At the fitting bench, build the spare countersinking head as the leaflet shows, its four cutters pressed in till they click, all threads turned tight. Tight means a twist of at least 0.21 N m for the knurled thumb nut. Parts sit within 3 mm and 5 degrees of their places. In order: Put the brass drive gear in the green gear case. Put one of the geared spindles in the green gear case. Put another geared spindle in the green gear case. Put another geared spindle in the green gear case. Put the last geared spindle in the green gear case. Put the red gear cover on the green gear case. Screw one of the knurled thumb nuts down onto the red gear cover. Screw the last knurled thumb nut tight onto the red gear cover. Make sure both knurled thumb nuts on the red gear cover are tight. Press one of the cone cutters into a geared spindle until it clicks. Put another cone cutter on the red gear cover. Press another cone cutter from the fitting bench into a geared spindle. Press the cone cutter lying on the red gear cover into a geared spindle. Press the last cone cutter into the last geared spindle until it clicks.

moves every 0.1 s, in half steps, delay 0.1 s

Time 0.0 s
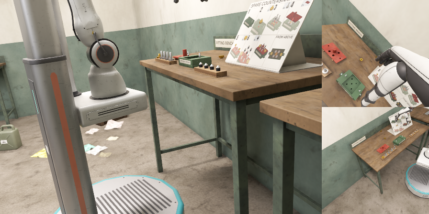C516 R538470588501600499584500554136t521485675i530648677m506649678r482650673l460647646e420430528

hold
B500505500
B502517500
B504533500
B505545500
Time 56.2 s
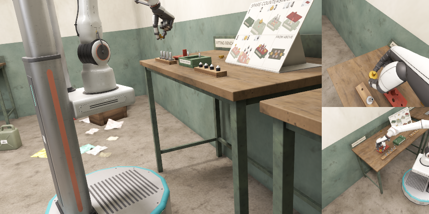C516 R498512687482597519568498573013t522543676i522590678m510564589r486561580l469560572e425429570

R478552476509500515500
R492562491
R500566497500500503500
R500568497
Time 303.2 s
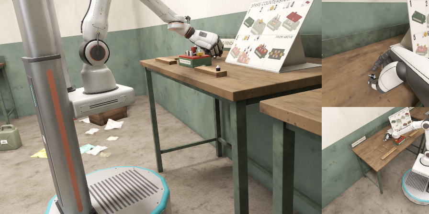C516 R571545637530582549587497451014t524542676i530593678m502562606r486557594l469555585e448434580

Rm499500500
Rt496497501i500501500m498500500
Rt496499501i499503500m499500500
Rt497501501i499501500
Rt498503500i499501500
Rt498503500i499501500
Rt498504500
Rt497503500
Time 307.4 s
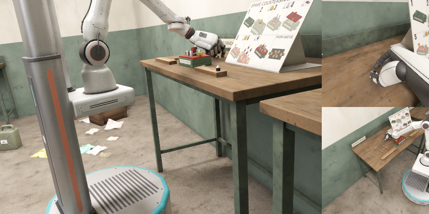C516 R572545638531582549587497451003t526562675i524610678m503562593r485558583l469559575e448434580

Rt496503500i499498500m503501499r500502499
hold
Rt496503499i499498500m502500500
Rt496503499i499497500
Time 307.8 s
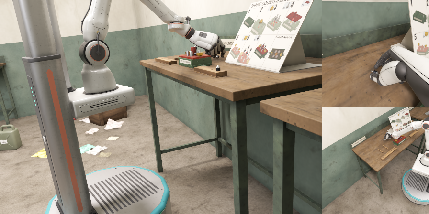C516 R572545638531582549587497451001t526563676i523609678m506563592r485560582l469559574e448434580

hold
R498502496m501500500
R498488496
R498474496i500498500
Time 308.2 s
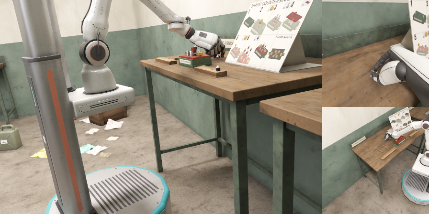C516 R572545638531582549587497451000t524566675i522607678m508563591r485560582l469559574e448434580

R500460497i500498500m501500500
R498458499
R498464499t499494502i499498500m500498514r501497512l502497510
R498474499i499496500
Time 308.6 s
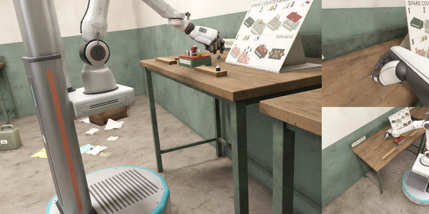C516 R572537638531582549587497450000t522566675i522604678m509563592r485560582l469559575e444433578

R498486499l501498508
Ri500496500m500501503
Ri500495500
hold
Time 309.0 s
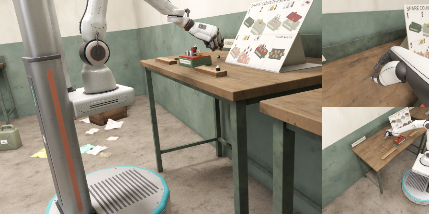C516 R572535637531582548587497450000t521560677i521601678m509561605r486557593l470556584e443432577

Ri500495500
Ri500495500
Ri500495500
Ri499495500
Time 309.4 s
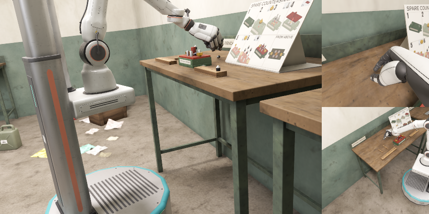C516 R572535638531582548587497450000t521560677i522595678m509562605r486557593l470556584e443432577

Ri500495500
Ri500495500
Ri500494500
Ri500494500
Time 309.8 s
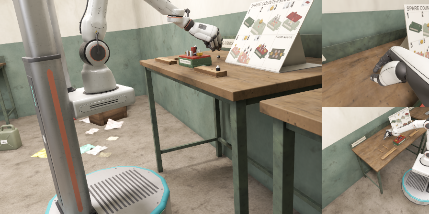C516 R572535637531582548587497450000t521560677i522590678m509562605r486557593l470556584e443432577

Ri500494500
Ri501494500
R500496497t500490500i500498500
R499488494495500504500t500485500i499505500
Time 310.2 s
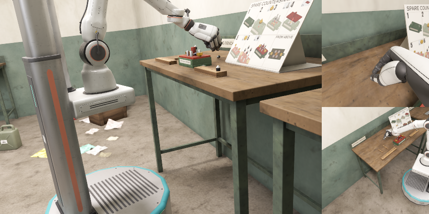C516 R572535637531582548587497450000t521560677i523582679m509562606r486557593l470556584e443432577

R496478492488500509500t500482500i499511500
R493470489482500514500
R490466487478500516500
R489462489477500517500
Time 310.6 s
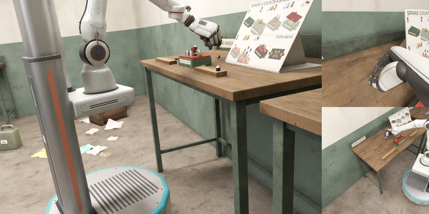C516 R571530635525588540587498450014t521541677i522591678m509562606r486557593l470556584e442432577

R489460489475500519500
R493468489479500517500
R496478492486500512500
R496488495491498505500
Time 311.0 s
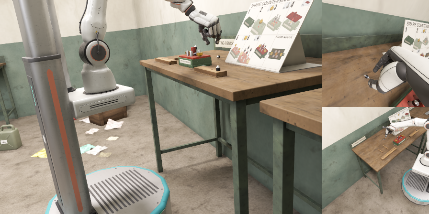C516 R569523632515596525587500450015t521540677i522592678m509562606r486557593l470556584e443433578

hold
R500498497500500500500
hold
Ri499500500
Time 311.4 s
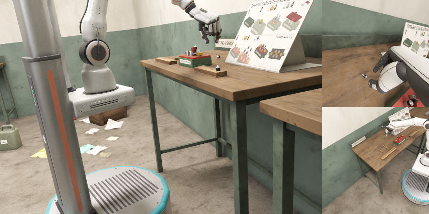C516 R568523631513597523587500450015t521540677i522592678m509562606r486557593l470556584e443433578

R498502496502504497500
R498510493508508493500i500500499
R499520492513512487500m499500500
R500526490516516482500
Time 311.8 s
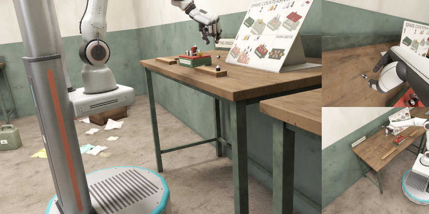C516 R569524631517595526585499447015t521540677i522591678m509562606r486557593l470556584e442432578

R499530489520520480500
R499532489522520479500i500501501
R501536493520520480500
R504542498519520482500
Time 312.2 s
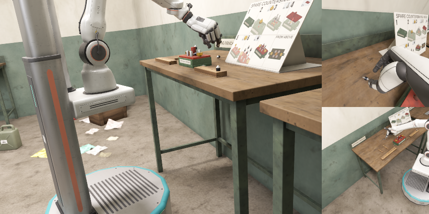C516 R570531629534587536576496436015t521540677i522592678m508562606r486557593l470556584e441432577

R511538506514514488500i501500500m499500500
R513534510508506493500
R511520506
Rm499500499
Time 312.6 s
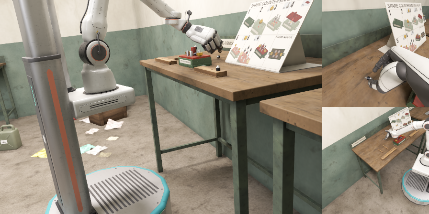C516 R572539631543581540571497430015t521540677i524591678m507562606r486557593l470556584e445434581

Ri500501500
R498496499i501501500
Rm499499500
R503504500500496500500i501501500
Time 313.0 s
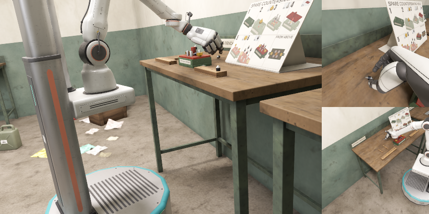C516 R573539632544581540571496430015t521540677i525591678m507563605r486557593l470556584e445434581

R506510502500492500500
R509516505500492500500t500501500
R511520509i500501500m499500500
R510520510500498500500
